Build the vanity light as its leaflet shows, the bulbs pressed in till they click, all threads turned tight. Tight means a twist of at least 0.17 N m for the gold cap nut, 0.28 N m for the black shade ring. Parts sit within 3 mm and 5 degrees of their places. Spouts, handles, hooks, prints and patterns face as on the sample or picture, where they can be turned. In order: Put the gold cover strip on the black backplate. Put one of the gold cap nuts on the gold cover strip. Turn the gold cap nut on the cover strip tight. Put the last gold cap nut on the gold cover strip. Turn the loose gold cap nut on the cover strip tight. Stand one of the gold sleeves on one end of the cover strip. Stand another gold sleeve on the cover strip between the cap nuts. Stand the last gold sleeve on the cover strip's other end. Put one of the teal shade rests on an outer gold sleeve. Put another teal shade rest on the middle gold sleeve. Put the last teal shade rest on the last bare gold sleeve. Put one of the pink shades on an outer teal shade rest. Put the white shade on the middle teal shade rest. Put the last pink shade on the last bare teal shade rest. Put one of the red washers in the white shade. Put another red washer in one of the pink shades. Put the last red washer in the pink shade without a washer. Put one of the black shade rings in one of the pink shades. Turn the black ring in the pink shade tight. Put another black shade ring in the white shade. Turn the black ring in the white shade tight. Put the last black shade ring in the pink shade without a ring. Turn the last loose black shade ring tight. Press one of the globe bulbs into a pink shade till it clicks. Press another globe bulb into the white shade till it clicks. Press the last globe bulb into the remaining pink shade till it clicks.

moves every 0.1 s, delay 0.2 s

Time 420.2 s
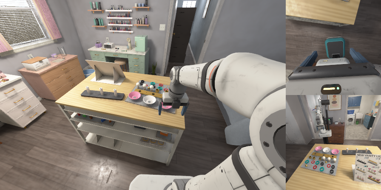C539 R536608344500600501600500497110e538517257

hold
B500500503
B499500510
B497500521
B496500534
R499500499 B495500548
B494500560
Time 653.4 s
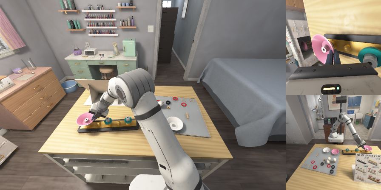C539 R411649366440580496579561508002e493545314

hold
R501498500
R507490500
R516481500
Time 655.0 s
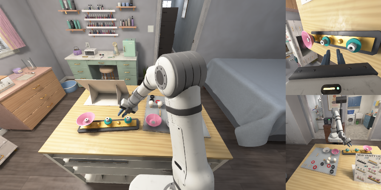C539 R466639367439579496579561508020e525529306

R557500501
R557501501500499500500
R556500501
R557500501
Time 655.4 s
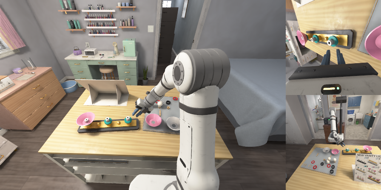C539 R491639368439579495579561508020e535528306

R557500501
R557501502
R557501502
R557500502499500500500
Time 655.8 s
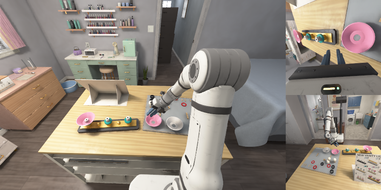C539 R515639369439579495579561508020e545528306

R557502502
R557505502
R556511502500499500500
R554516501
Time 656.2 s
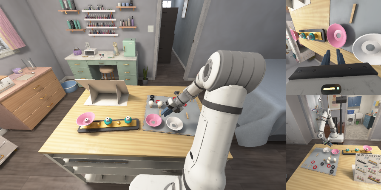C539 R536640369439579495578562508020e553530308

R552523501
R548527501
R541528501
R533524501
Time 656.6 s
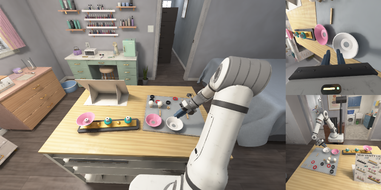C539 R562648370438579494578562509020e569538315

R521516500
R511508500
R504503500
hold
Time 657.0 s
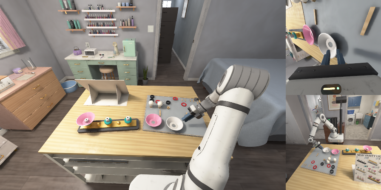C539 R574656370438579494578562508020e576544319

hold
hold
R495507500
R490515499
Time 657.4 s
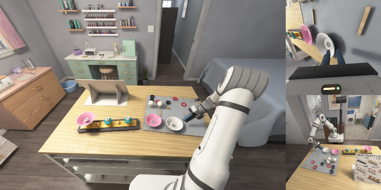C539 R575657370439579494578562508020e576544319

R487518499499499500500
R487516498
R491511499500500500500
R495506499
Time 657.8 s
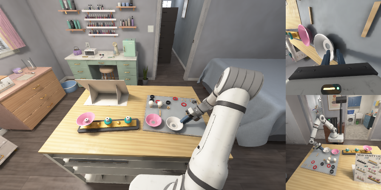C539 R570663370439579493578562509020e576546321

R498503500
R499501500
hold
R500499499500500500480
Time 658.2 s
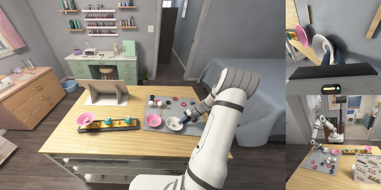C539 R568665370439579493578562509020e575547323

hold
R500500500
hold
hold
hold
